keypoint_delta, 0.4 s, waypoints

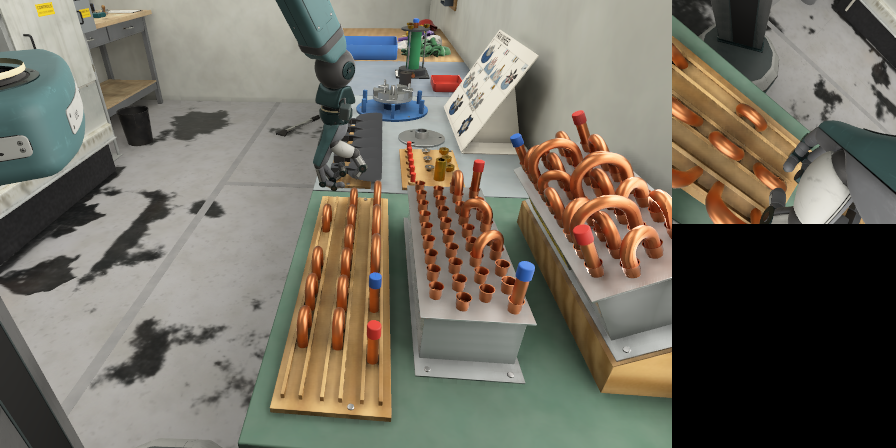R 30 417 823, 60 79 -9, -78 61 14, 13, tips 17 27 106, 17 67 108, 7 43 75. Base. Camera 468, 0 53 85, 100 1 0

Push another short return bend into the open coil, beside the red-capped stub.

R495507499499502510498502506t500500500i500500500m500500500 B500500500
